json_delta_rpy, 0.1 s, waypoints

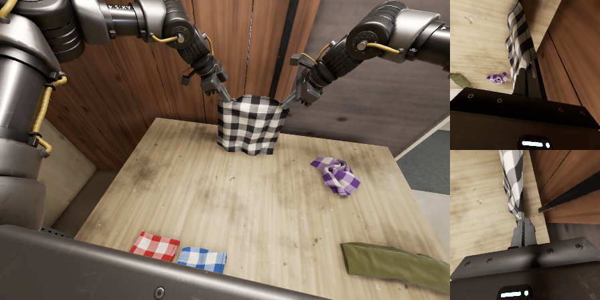R 663 -102 1084, 19 44 -88, 98 -4 20, 2. L 662 109 1085, 20 -43 -88, 98 5 20, 2. Base. Camera 126 14 1446, 63 12 -77, 18 -98 0

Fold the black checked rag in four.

{"right": {"position": {"x": 3.4, "y": -0.1, "z": -9.4}, "rotation": {"roll": 0.1, "pitch": -0.7, "yaw": -0.2}}, "left": {"position": {"x": 3.3, "y": 0.3, "z": -9.6}, "rotation": {"roll": -0.1, "pitch": -0.7, "yaw": 0.0}, "grip": 0.00}, "base": {"forward": -0.3, "left": 0.0, "turn_left": 0.0}}
